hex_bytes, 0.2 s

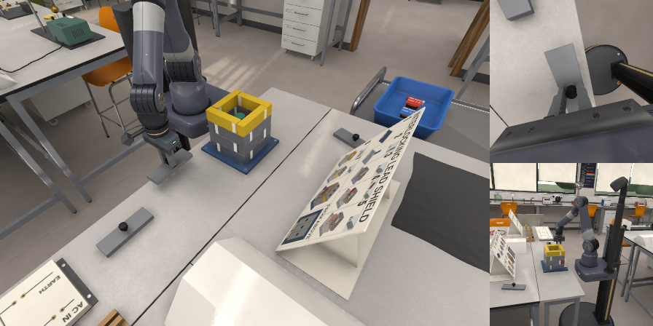R -252 576 572, 0 100 1, -81 -1 59, 21. Base. Camera 644, -2 72 70, 100 3 0

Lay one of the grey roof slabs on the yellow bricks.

7CE7EA5847E98117B3FFF800800800
